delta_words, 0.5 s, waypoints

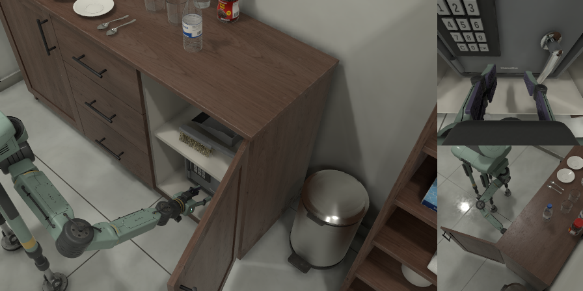R -37 1536 1082, 58 46 67, 76 0 -65, 51. Camera 1749, 2 75 66, 100 -2 0

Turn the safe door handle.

R right 63 down 21 near 44 tipaway 2 cw 4 tipright 2 close 5
